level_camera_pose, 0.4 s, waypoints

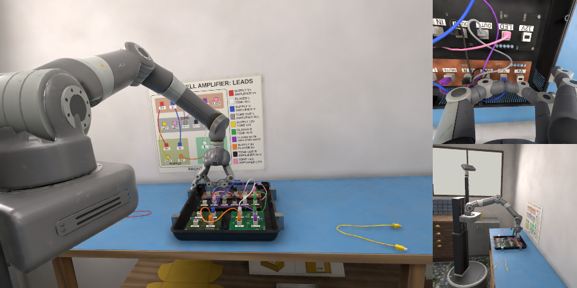R -29 380 974, -8 100 1, -99 -8 14, 0, tips 0 -11 157, 30 101 173, 0 7 160, -30 107 171. Base. Camera 437, -2 19 98, 100 8 0
R493595494492600501401492514000t500500500i500500500m500500500r500500500 B500500500

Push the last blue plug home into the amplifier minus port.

R493593493497600500401497514017t500490500i500524484m500511501r500518486 B500500501
